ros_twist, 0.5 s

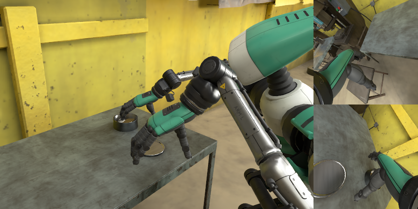R 587 -319 697, 12 -17 -98, 99 11 11, 96, tips 15 -25 115, 21 120 115, 4 121 115, -12 123 111, -29 119 91. L 523 180 847, 0 0 -100, -100 0 0, 96, tips 15 12 123, 21 -106 124, 4 -106 125, -13 -107 122, -28 -104 102. Camera 563 713 1185, -4 -93 -37, -100 3 2

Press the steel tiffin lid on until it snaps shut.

right_twist: {linear: {x: -0.065, y: 0.132, z: -0.065}, angular: {x: 0.19, y: 0.21, z: 0.48}}
right_gripper: {position: 0.096}
right_thumb: {thumb_x: 0.000, thumb_y: 0.003, thumb_z: 0.001}
right_index: {index_x: 0.000, index_y: 0.000, index_z: 0.000}
right_middle: {middle_x: 0.000, middle_y: 0.000, middle_z: 0.000}
right_ring: {ring_x: 0.000, ring_y: 0.000, ring_z: 0.000}
right_little: {little_x: 0.000, little_y: 0.000, little_z: 0.000}
left_twist: {linear: {x: 0.000, y: 0.000, z: 0.000}, angular: {x: 0.00, y: 0.00, z: 0.00}}
left_gripper: {position: 0.096}
left_thumb: {thumb_x: 0.000, thumb_y: 0.000, thumb_z: 0.000}
left_index: {index_x: 0.000, index_y: 0.000, index_z: 0.000}
left_middle: {middle_x: 0.000, middle_y: 0.000, middle_z: 0.000}
left_ring: {ring_x: 0.000, ring_y: 0.000, ring_z: 0.000}
left_little: {little_x: 0.000, little_y: 0.000, little_z: 0.000}
